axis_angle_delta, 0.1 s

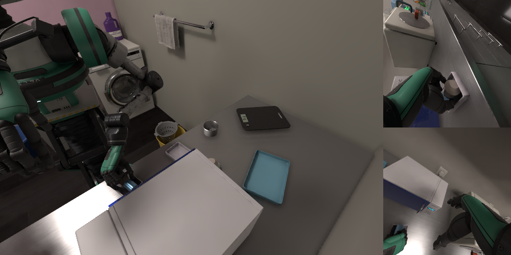R 472 48 337, 0 -1 -100, 100 0 0, 96, tips 15 -12 123, 21 106 124, 4 106 125, -13 107 122, -28 104 102. L 411 121 27, 50 20 -84, -38 92 0, 23, tips 14 -20 124, 15 -73 126, 6 -43 74, -10 -40 66, -22 -39 59. Camera 818 186 568, -65 35 -68, 52 85 -6

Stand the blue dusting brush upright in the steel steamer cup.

right position: 0.0 0.0 0.0
left position: 0.0 0.0 0.0; gripper: 2.1; thumb: 0.1 -0.2 0.1; index: 0.0 0.3 0.0; middle: 0.0 0.0 0.0; ring: 0.0 0.0 0.0; little: 0.0 0.0 0.0
